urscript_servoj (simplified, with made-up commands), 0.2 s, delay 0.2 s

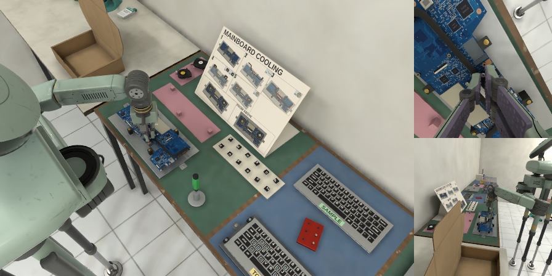R joints -99 93 78 136 80 96 87, 509 166 58, 0 0 -100, -82 57 0, 5. Torso joints 616. Base. Camera 227 -494 974, 38 45 -81, 76 -65 0
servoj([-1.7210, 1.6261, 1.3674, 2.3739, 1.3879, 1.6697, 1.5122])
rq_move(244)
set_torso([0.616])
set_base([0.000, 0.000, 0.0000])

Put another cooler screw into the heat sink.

servoj([-1.7214, 1.6206, 1.3812, 2.3763, 1.4015, 1.6640, 1.5117])
rq_move(250)
set_base([0.000, 0.000, -0.0001])
